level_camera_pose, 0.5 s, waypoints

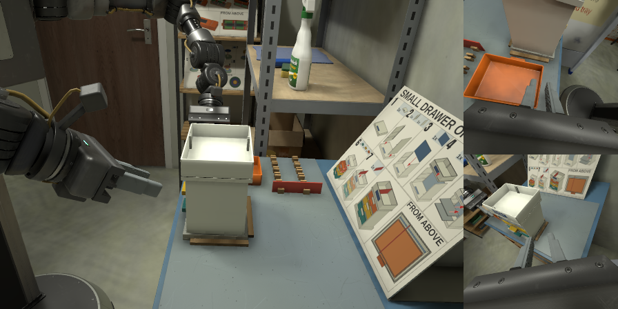R -114 267 416, 64 59 50, 62 0 -79, 29. L -46 406 799, 0 70 -71, -100 1 1, 19. Base. Camera 1332, 2 46 89, 100 -4 0
R472567354564559550562500421029 L488601450500570429400501501019 B500500500

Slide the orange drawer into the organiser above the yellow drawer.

R471567354 L488611445500571430400500500019
